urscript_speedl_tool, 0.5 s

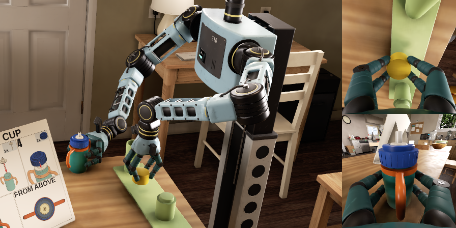R -200 915 1546, -45 11 -89, -89 -1 45, 51, tips 19 -34 131, 19 33 130, -19 34 130, -19 -35 131. L 11 887 1436, -5 100 0, 86 4 51, 32, tips 19 24 129, 19 -24 130, -19 -25 131, -19 24 130. Base. Camera 965, 5 43 90, 99 -12 0

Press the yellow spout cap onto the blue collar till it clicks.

speedl(in_tool([0.000, 0.001, 0.000, 0.00, 0.00, 0.00]), a=5) # right
rq_move(173) # right
set_thumb([0.000, 0.000, 0.000]) # right
set_index([0.000, 0.000, 0.000]) # right
set_middle([0.000, 0.000, 0.000]) # right
set_ring([0.000, 0.000, 0.000]) # right
speedl(in_tool([0.183, -0.112, -0.093, 0.11, 0.09, -0.07]), a=5) # left
rq_move(216) # left
set_thumb([0.000, 0.000, 0.000]) # left
set_index([0.000, 0.000, 0.000]) # left
set_middle([0.000, 0.000, 0.000]) # left
set_ring([0.000, 0.000, 0.000]) # left
set_base([0.000, 0.000, 0.000])
